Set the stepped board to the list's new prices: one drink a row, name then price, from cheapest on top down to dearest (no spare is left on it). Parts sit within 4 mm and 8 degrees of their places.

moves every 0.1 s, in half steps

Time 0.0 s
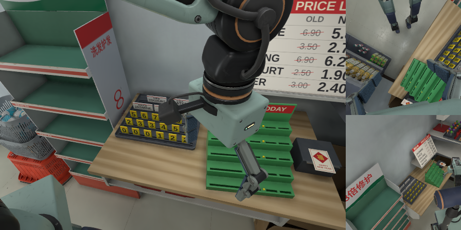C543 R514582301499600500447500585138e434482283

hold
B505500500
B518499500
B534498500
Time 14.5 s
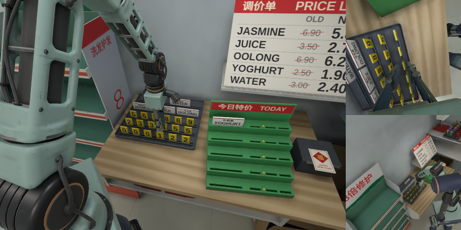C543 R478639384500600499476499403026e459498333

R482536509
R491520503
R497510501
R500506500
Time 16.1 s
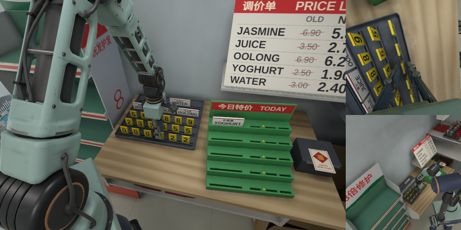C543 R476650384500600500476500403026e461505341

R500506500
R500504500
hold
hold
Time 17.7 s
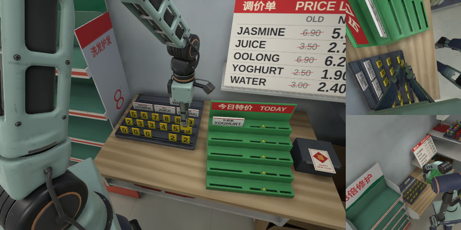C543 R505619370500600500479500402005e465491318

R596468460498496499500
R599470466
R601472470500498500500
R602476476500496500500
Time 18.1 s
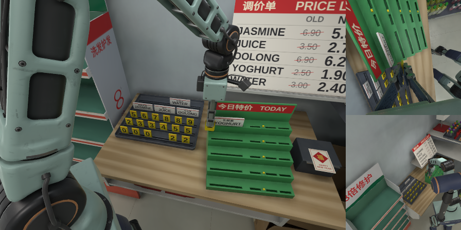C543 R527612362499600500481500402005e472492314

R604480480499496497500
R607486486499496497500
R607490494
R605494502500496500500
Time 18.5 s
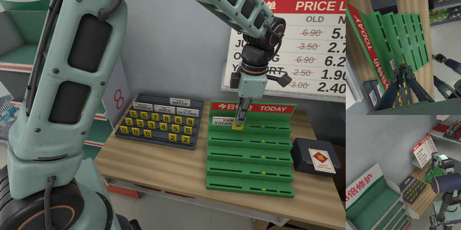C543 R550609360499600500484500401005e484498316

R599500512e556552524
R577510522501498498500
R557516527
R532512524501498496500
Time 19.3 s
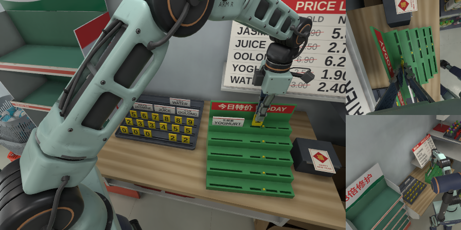C543 R567613367500600500486500401005e497512323

R498502499
R500502500
hold
hold
hold
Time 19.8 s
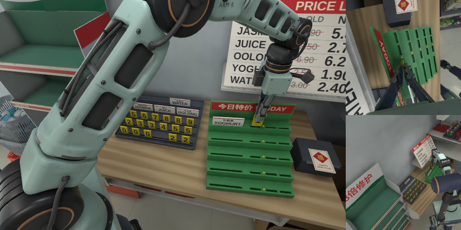C543 R567613367500600500486500401005e497512323

R500502500
R499506502
R499510502
R499512502
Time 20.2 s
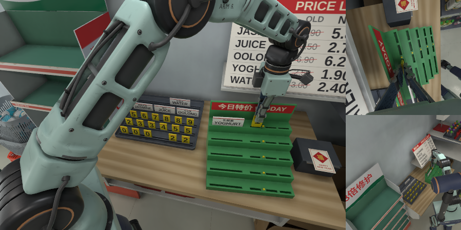C543 R567614367500600500486500401005e497512323

R500512500
R500512500
R500512500
R500512500
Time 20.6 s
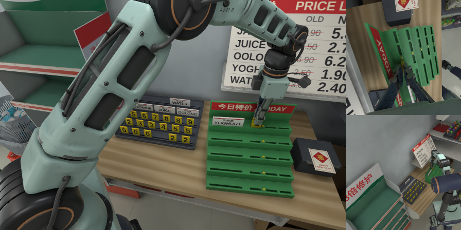C543 R567617367500600500486500401005e498513323

R500510500
R500506500
hold
hold
R502502501500500500510
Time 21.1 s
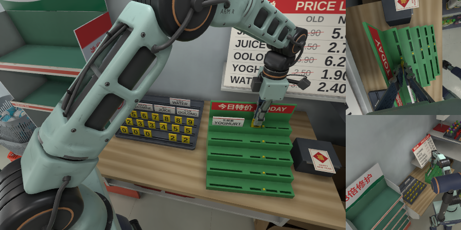C543 R567618367500600500486500401005e498513323

R502502501500500500509
hold
hold
hold
hold
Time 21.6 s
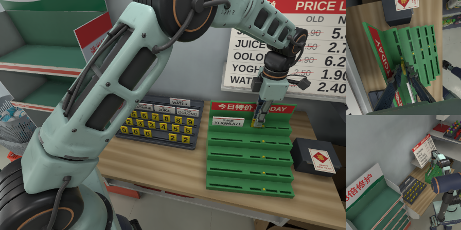C543 R567618367500600500486500401015e498514323

R498488499
R496472499
R484450499
R468436497
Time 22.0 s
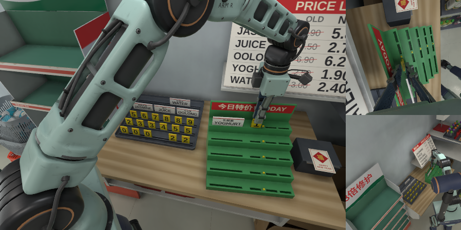C543 R565612367500600500486500401015e496510322

R440438495499502502500
R417450493499504502500
R404470494500504500500
R397484494500504500511
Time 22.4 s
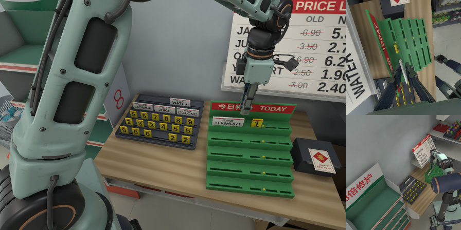C543 R552602366501600500484500401015e483498317

R393498499499504502500
R397506509499504502500e441470491
R404516526499504502500
R412526543499504502500
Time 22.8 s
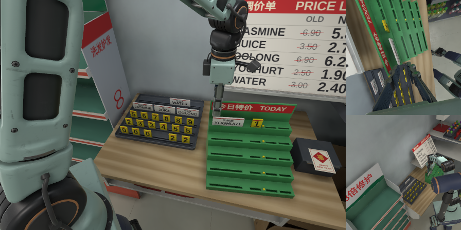C543 R526602368501600501481501402026e470491314

R431538561498504503500
R448546578501504503500
R467552586501504503500
R478554587502504501500
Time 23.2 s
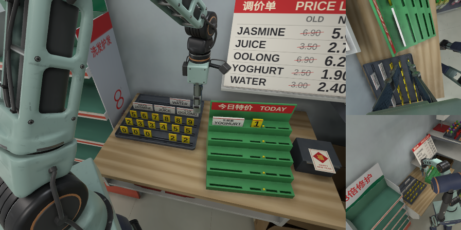C543 R514612383500600499478499403026e470495324

R484564583502504501500
R488572574
R489580561503502499500
R494582544
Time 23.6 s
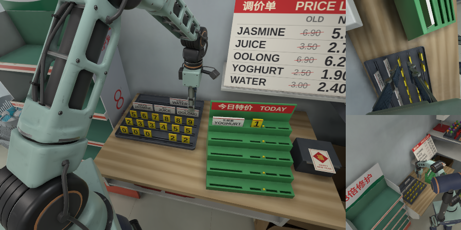C543 R511628400500600499475499403026e474507338

R496574527501502498500e508544542
R500560514e504532529
R500538507503500499500e504518515
R501520503
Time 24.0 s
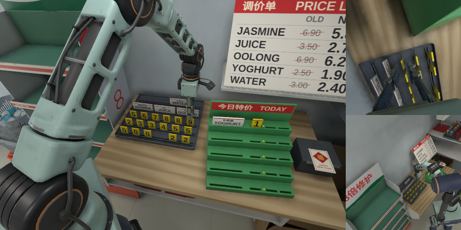C543 R511640404500600499475499403026e476515345

R500510500
R500506500
hold
R501502498
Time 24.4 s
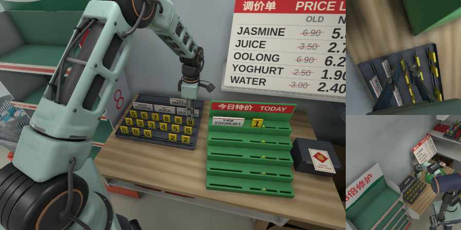C543 R511642404500600500475500403026e476516346

hold
hold
hold
R499508502
R499518502
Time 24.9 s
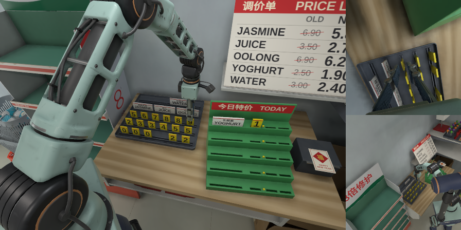C543 R511644404500600500475500403026e476516346

R498530503500498500500
R498536503
R499528502500498500500
R500516500500498500474
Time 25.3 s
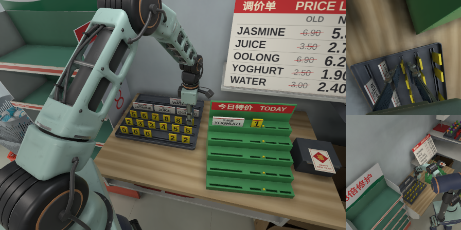C543 R510650404500600500476500403026e478520348

R502506501
R500504500
hold
hold
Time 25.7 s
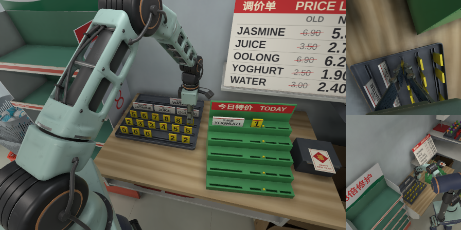C543 R510651404500600500476500403005e478521348

hold
R501490498
R501474498
R501446498
R501422498
